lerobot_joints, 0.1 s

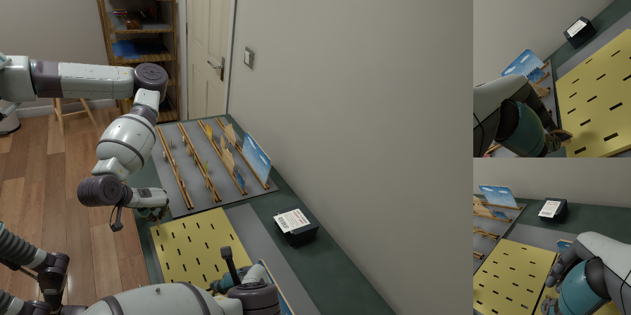R joints 133 49 -131 80 -33 55 172, 747 -279 229, -53 39 -75, 82 46 -34, 19, tips 21 38 153, 30 78 154, 6 78 154. L joints 106 22 -107 125 47 -114 128, 549 19 113, 2 21 -98, -87 -47 -12, 0, tips 21 -49 153, 24 -70 155, 9 -55 79. Torso joints 482. Base. Camera 685 -618 881, 13 77 -62, 99 -10 9
{"right_j1.pos": 133.0, "right_j2.pos": 49.4, "right_j3.pos": -131.4, "right_j4.pos": 80.0, "right_j5.pos": -32.8, "right_j6.pos": 55.4, "right_j7.pos": 172.2, "right_grip.pos": 16, "right_thumb_x.pos": 21.3, "right_thumb_y.pos": 38.1, "right_thumb_z.pos": 153.1, "right_index_x.pos": 29.7, "right_index_y.pos": 78.1, "right_index_z.pos": 154.4, "right_middle_x.pos": 6.0, "right_middle_y.pos": 77.9, "right_middle_z.pos": 154.3, "left_j1.pos": 106.4, "left_j2.pos": 22.1, "left_j3.pos": -107.5, "left_j4.pos": 124.5, "left_j5.pos": 47.3, "left_j6.pos": -114.1, "left_j7.pos": 128.0, "left_grip.pos": 0, "left_thumb_x.pos": 21.1, "left_thumb_y.pos": -49.0, "left_thumb_z.pos": 152.8, "left_index_x.pos": 24.4, "left_index_y.pos": -69.6, "left_index_z.pos": 154.5, "left_middle_x.pos": 8.7, "left_middle_y.pos": -55.0, "left_middle_z.pos": 79.1, "t1.pos": 481.7, "forward.pos": 0.0, "left.pos": 0.0, "turn_left.pos": 0.0}

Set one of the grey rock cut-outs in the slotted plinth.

{"right_j1.pos": 132.8, "right_j2.pos": 49.4, "right_j3.pos": -131.4, "right_j4.pos": 79.9, "right_j5.pos": -32.8, "right_j6.pos": 55.3, "right_j7.pos": 172.1, "right_grip.pos": 16, "right_thumb_x.pos": 21.5, "right_thumb_y.pos": 38.3, "right_thumb_z.pos": 153.7, "right_index_x.pos": 29.7, "right_index_y.pos": 77.8, "right_index_z.pos": 154.1, "right_middle_x.pos": 6.0, "right_middle_y.pos": 78.3, "right_middle_z.pos": 155.0, "left_j1.pos": 107.9, "left_j2.pos": 20.4, "left_j3.pos": -111.5, "left_j4.pos": 123.3, "left_j5.pos": 48.4, "left_j6.pos": -110.9, "left_j7.pos": 130.8, "left_grip.pos": 0, "left_thumb_x.pos": 22.2, "left_thumb_y.pos": -58.2, "left_thumb_z.pos": 149.6, "left_index_x.pos": 25.4, "left_index_y.pos": -61.7, "left_index_z.pos": 152.0, "left_middle_x.pos": 8.7, "left_middle_y.pos": -55.1, "left_middle_z.pos": 79.0, "t1.pos": 482.7, "forward.pos": -0.1, "left.pos": 0.2, "turn_left.pos": 0.0}
